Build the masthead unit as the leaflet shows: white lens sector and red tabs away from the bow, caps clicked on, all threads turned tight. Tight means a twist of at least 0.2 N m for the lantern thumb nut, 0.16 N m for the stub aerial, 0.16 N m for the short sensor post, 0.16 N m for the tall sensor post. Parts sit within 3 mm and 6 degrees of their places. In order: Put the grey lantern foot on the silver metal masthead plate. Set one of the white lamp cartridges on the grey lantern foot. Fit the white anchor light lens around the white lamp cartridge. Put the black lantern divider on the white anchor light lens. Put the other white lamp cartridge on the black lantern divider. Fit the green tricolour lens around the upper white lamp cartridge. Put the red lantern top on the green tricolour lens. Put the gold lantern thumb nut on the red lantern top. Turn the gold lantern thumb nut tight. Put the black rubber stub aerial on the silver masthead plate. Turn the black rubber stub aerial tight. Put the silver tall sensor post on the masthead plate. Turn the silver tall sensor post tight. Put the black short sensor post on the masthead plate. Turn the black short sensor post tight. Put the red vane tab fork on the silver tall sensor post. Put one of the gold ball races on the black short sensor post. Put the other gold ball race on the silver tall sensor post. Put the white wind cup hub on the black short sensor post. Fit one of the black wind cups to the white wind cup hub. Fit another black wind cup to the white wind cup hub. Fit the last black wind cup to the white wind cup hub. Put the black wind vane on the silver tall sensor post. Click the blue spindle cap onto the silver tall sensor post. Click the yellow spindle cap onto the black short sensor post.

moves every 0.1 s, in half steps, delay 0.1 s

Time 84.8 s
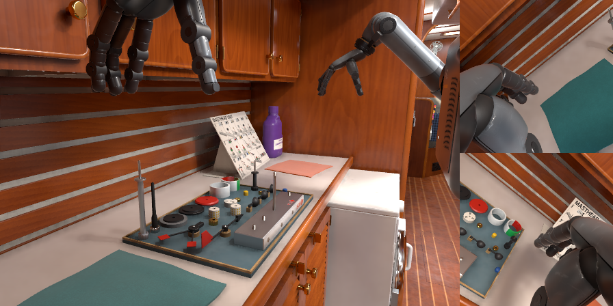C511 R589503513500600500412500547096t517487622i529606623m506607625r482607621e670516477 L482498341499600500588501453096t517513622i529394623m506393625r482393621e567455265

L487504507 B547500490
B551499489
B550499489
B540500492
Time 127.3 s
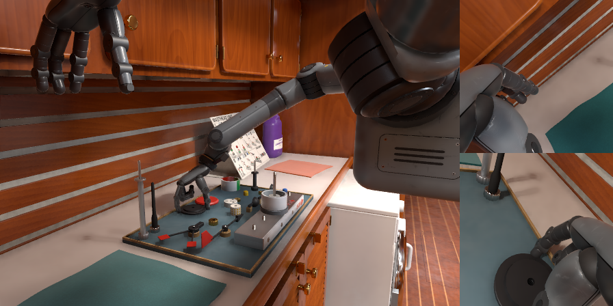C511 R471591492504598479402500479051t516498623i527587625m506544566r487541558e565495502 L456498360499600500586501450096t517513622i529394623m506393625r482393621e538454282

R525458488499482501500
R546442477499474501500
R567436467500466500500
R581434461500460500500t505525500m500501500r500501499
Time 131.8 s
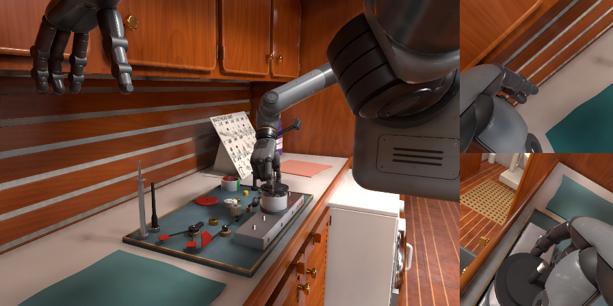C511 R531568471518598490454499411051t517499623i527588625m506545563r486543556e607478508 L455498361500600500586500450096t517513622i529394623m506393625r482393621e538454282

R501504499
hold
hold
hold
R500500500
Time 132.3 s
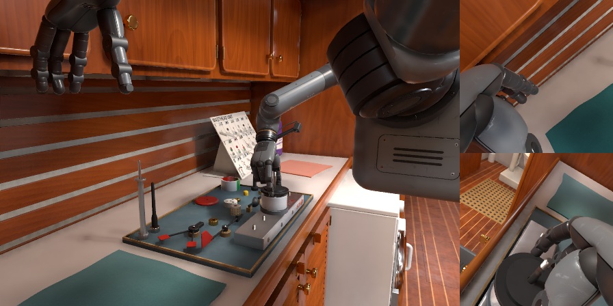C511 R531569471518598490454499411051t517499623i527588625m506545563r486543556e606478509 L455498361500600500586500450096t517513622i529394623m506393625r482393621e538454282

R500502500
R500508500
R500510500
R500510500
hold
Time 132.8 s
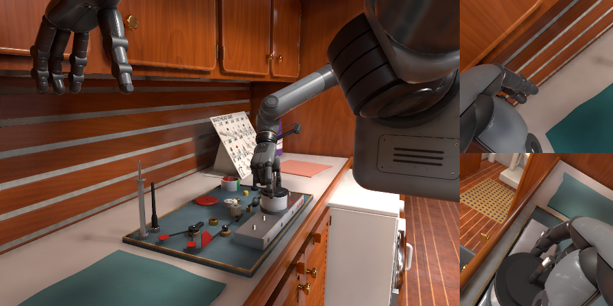C511 R531571471518598490454499411051t518499623i527588625m506545563r486543556e606479509 L455498361500600500586500450096t517513622i529394623m506393625r482393621e538454282

R500498500
hold
hold
hold
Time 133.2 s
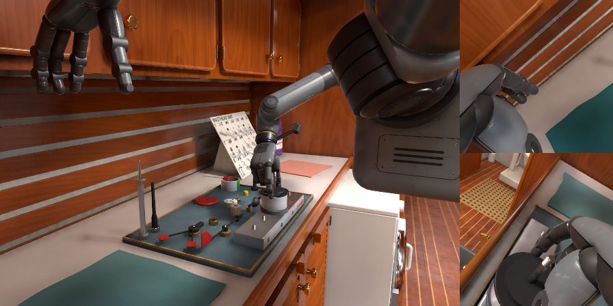C511 R531571471518598490454499411051t518499623i527588625m506545563r486543556e606479509 L455498361500600500586500450096t517513622i529394623m506393625r482393621e538454282

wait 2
Rt501517501i498485500
Rt500505500i499496500
Rt500499500i500501500
Rt500498500i500501500
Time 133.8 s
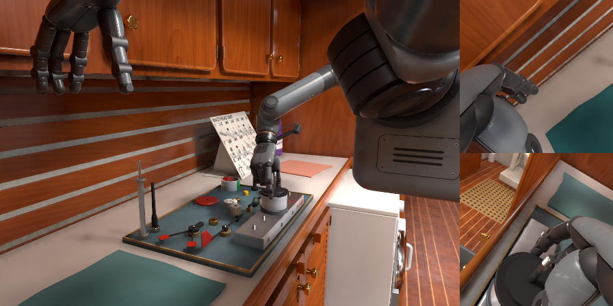C511 R531571471518598490454499411052t517498623i527590625m506545563r486543556e606479509 L455498361500600500586500450096t517513622i529394623m506393625r482393621e538454282

Rt500498500i500501500
Rt500498500i500502500
Rt501495500i501507500m500499502r500499502
Rt500494500i501509500m500499506r500498506
Rt500498500m500498507r500497507
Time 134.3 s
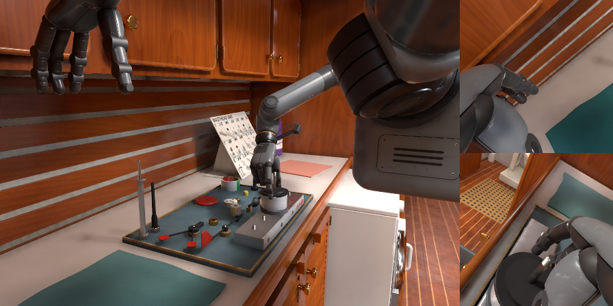C511 R531571471518598490454499411058t517494623i528594625m506545564r486543557e606479509 L455498361500600500586500450096t517513622i529394623m506393625r482393621e538454282

Ri500502500m500499507r500498506
Rt499502501m500500505r500500504
Rm500501504r500500503
R500494500
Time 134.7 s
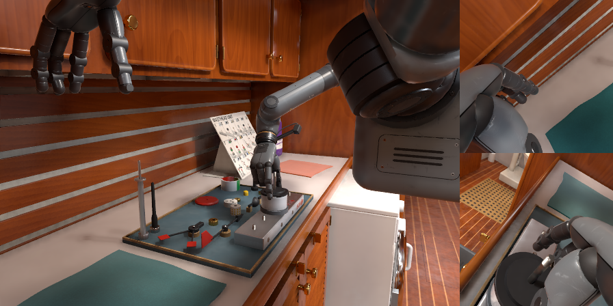C511 R531571471518598490454499411063t517492623i528600625m506543572r487540564e606479509 L455498361500600500586500450096t517513622i529394623m506393625r482393621e538454282

R500472500
R494458503t500504500i499495500r500500501
R469472518t500509500i499490500
R442500533t500512500i499487500
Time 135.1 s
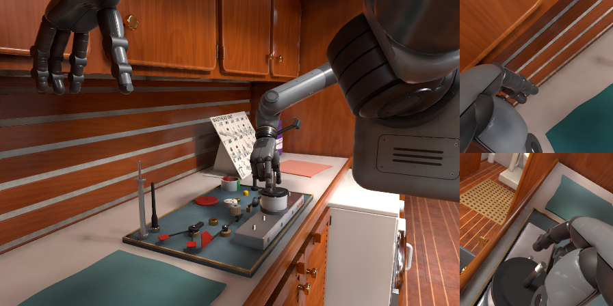C511 R531566472518598490453499411061t517494624i528598625m506544575r487540566e607477508 L455498361500600500586500450096t517513622i529394623m506393625r482393621e538454282

R422530542499498499500t500511500i499487500
R417548545t500511500i499487500e414538504
R421552544t500511500i499494500e416540499
R431548539t500503500i500496500e425538493
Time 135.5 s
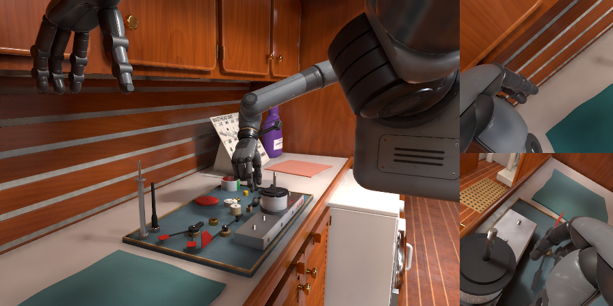C511 R516570480519598489454499411039t517508624i527581625m506544575r487540567e593483510 L455498361499600500586501450096t517513622i529394623m506393625r482393621e538454282

R444542530t500502500i500498500
R460534523
R478520512t500502500
Rt500500499i500499500
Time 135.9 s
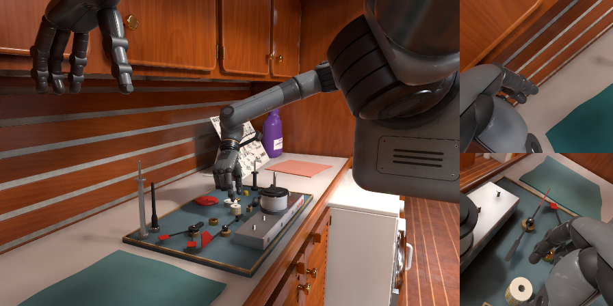C511 R503579487519598489454499411031t517513624i526577625m506544575r487540567e579491508 L455498361500600500586501450096t517513622i529394623m506393625r482393621e538455282

Rt500506499i499493499m500500499r500500499
Rt500502500i500500501m500499500r500501500
Ri500502500r500501500
Rm500500501r500500501
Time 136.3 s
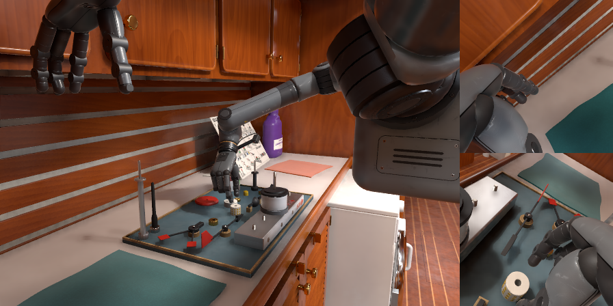C511 R502580487518598490454499411026t517517623i526573625m506544574r487540566e578492508 L455498361500600500586500450096t517513622i529394623m506393625r482393621e538455282

R503512497
R511530491t500501500i500499500
R512540490499500499500t500506500i500496500
R507536493
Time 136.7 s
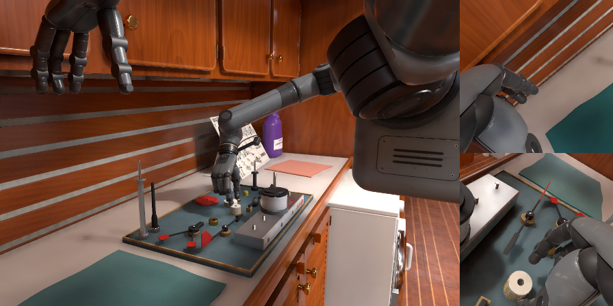C511 R503583486518598490454499411028t517516624i526577625m506544575r487540567e578493508 L455498361500600500586500450096t517513622i529394623m506393625r482393621e538455282

R501524499t500505500i500496500r500500499
Rt500504500i500496500
Rt500504500i500496500
Rt500504500i500496500
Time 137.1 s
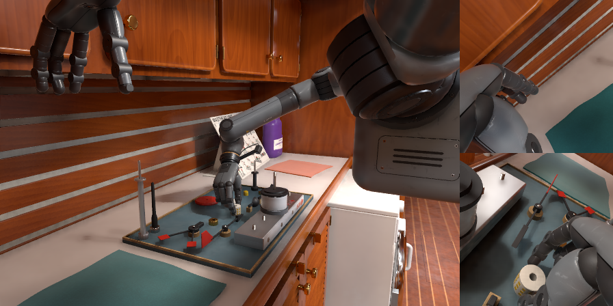C511 R504588486519598489454499411019t517522624i526572625m506544575r487540567e578497507 L455498361500600500586500450096t517513622i529394623m506393625r482393621e538455282

Rt500504500i500496500
Rt500500499i500501500
Rt501506499i500495499m500500499
Rt501512497i499489497m500500497r500500497
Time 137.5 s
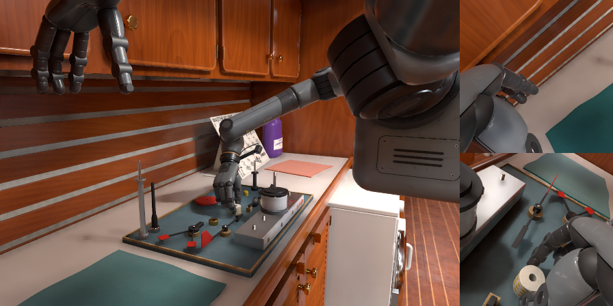C511 R504588486519598489454499411016t517524624i526569625m506544575r487540566e578496507 L455498361500600500586500450096t517513622i529394623m506393625r482393621e538455282

Rt502515496i499485495
Ri499486496m500500497r500500497
Rt503514497i499485496m500500497r500500497
R501484499i499486496m500500497r500500497
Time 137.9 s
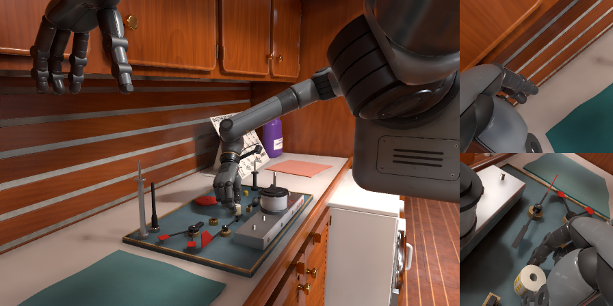C511 R504588486519598489454499411012t515527623i525567624m506544572r487540563e578496507 L455498361500600500586500450096t517513622i529394623m506393625r482393621e538455282

R503460497m500500497r500500497e511472505
R510434495m500500497r500500497e524458506
R522418488e543446507
R535410480500502500500m500500497r500501498e555446508
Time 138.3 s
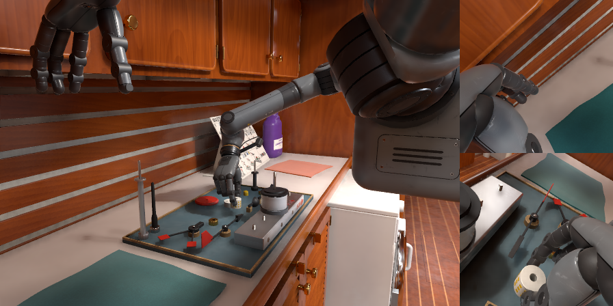C511 R505580485519598489454499411012t515527623i525567624m506544568r487540560e580491508 L455498361500600500586500450096t517513622i529394623m506393625r482393621e538454282

R547408473e567444505
R557410468500500500500m500500497r500501499e574448500
R563416465e576454495
R560424465t504515496m500501498r500501499e572462491
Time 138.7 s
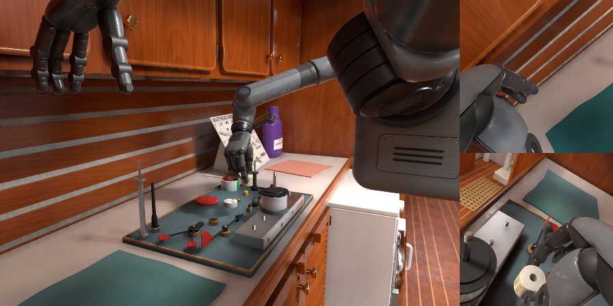C511 R515561480518598490454499411012t515527623i525567624m506544565r487541558e594479509 L455498361500600500586500450096t517513622i529394623m506393625r482393621e538454282

R554432468e566468488
R544446473
R536460479
R522478488
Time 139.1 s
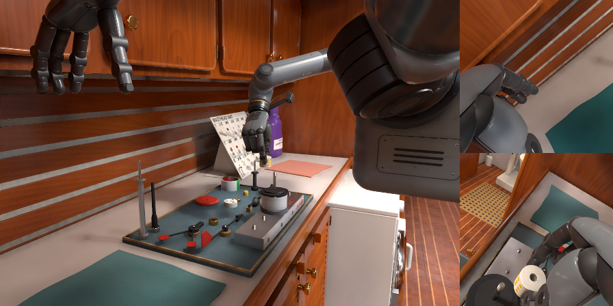C511 R526547473518598490454499411013t515527623i525567624m506545563r486542557e609472507 L455498361500600500586500450096t517513622i529394623m506393625r482393621e538454282

R508492497
hold
hold
R501502499
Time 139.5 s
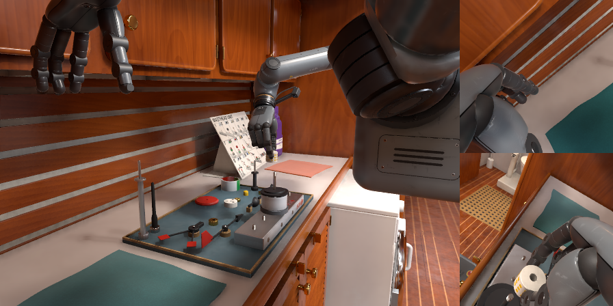C511 R529544471518598490454499411013t515527623i525567624m506545563r486542557e612471506 L455498361500600500586500450096t517513622i529394623m506393625r482393621e538454282

R508514500
R517526502501500499500
R514530502500500497500
R504526501500500497500
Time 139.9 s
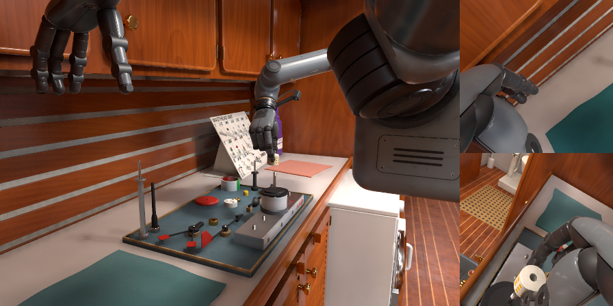C511 R531547471519598490454500411013t515527623i525567624m506545563r486542557e613472506 L455498361500600500586500450096t517513622i529394623m506393625r482393621e538454282

R499516501t505514497
R500506500
hold
hold
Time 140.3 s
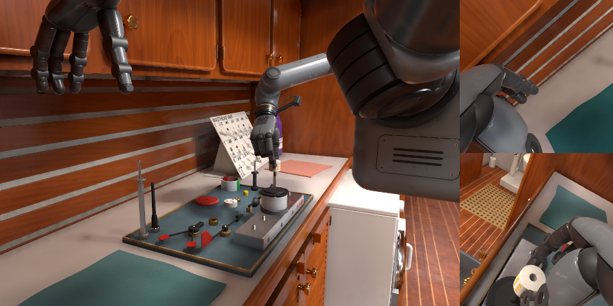C511 R531550472520597490454500411013t516527623i525567624m506545563r486542557e612473506 L455498361500600500586500450096t517513622i529394623m506393625r482393621e538454282

hold
R500502500
R499504501
R500508500
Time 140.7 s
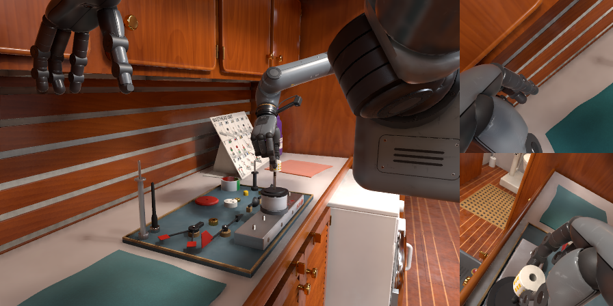C511 R532551472520597490454500411013t517526623i525567624m506545563r486542557e612473506 L456498361500600500586500450096t517513622i529394623m506393625r482393621e538454282

R500510500
R501510499
R500510500
hold
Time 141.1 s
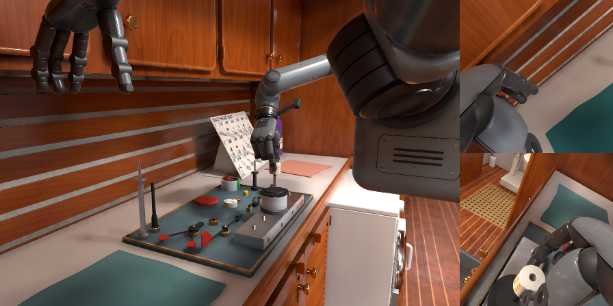C511 R532553472520597490454500411013t517526623i525567624m506545563r486542557e611474507 L455498361500600500586500450096t517513622i529394623m506393625r482393621e538454282

hold
hold
R500516500
R500534500
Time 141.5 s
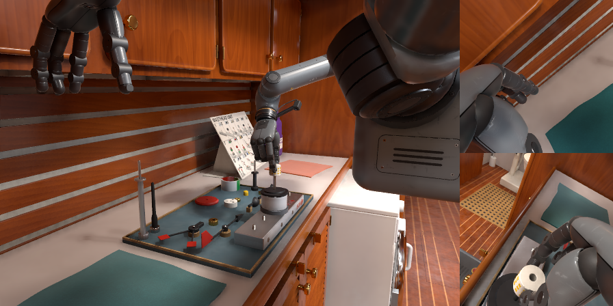C511 R532553472520597490454500411013t517526623i525567624m506545563r486542557e611474507 L455498361500600500586500450096t517513622i529394623m506393625r482393621e538454282

R500544500
R500544500
R500536500
R500526500
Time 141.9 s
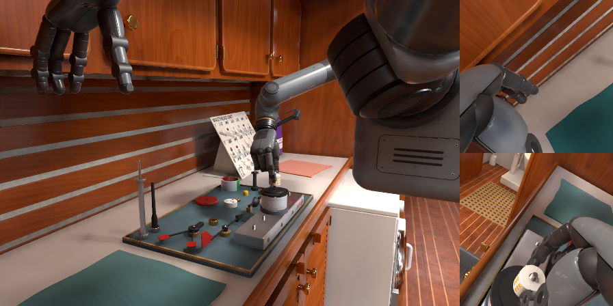C511 R532562472520597490454500411013t517526623i525567624m506545563r486542557e609477508 L455498361500600500586500450096t517513622i529394623m506393625r482393621e538454282

R501512499
hold
hold
hold
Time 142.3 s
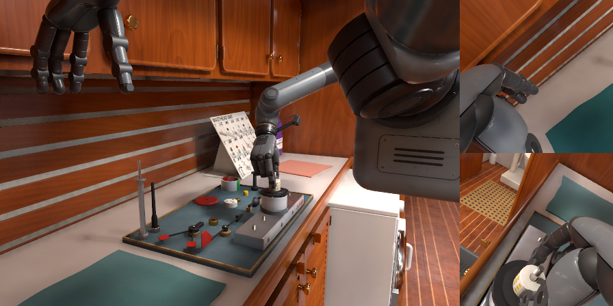C511 R531565472520597490454500411013t517526624i525567624m506545563r486542557e608478508 L455498361500600500586501450096t517513622i529394623m506393625r482393621e538454282

R500500500
hold
hold
hold
R500500500
hold
hold
hold
Rt503515496
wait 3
Rt502512497i499489497
R500502500t501505499i500496499
R500504500t500499500i500501500
Rt500499500i500501500
R501504499t500498500i500502500
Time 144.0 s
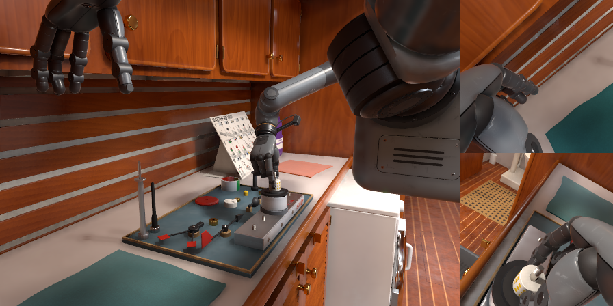C511 R531565472520597490454500411015t517525624i525568624m506545563r486542557e608478508 L455498361500600500586500450096t517513622i529394623m506393625r482393621e538454282

Rt500498500i500502500
Rt500494500i500505500m500500501r500500501
Rt500493500i500505500m500499505r500499505
Rm500498507r500499505
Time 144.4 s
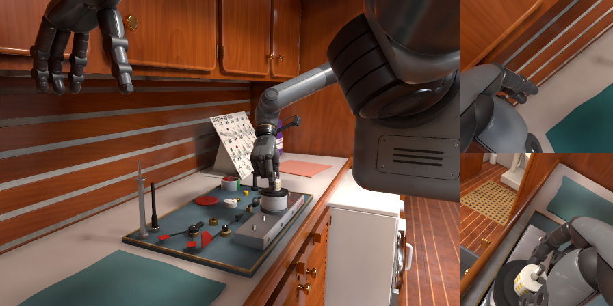C511 R532565472520597490454500411019t516522624i526571624m506545563r486542557e608478508 L455498361500600500586500450096t517513622i529394623m506393625r482393621e538454282

Ri500502500m500499508r500499505
Rm500500506r500499505
Rm500501504r500499504
R499496501t500498500i500503500
